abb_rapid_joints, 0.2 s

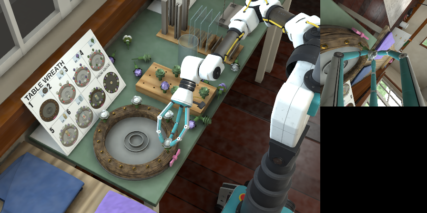R joints 69 41 -99 126 79 -27 -23, 380 153 897, -12 82 -55, -13 54 83, 32, tips 0 -27 198, 18 11 199, -17 10 198. Torso joints 378. Base. Camera -75 914 2229, 33 -52 -78, -85 -53 -1
MoveAbsJ [69.3,40.7,-99.1,126.5,79.3,-27.0,-23.3], vmax, fine, tool0;
g_MoveTo 32.2;
Set_thumb [0.0,-27.0,198.3];
Set_index [17.7,10.5,198.6];
Set_middle [-17.3,9.8,198.3];
Set_torso [377.5];
Set_base [0.0,0.0,0.0];

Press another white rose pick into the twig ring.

MoveAbsJ [68.7,40.5,-99.4,125.7,79.1,-26.6,-24.1], vmax, fine, tool0;
g_MoveTo 17.5;
Set_thumb [0.0,5.5,186.7];
Set_index [-17.4,-13.9,179.9];
Set_middle [17.9,-15.0,179.3];
Set_base [-0.1,-0.1,0.0];
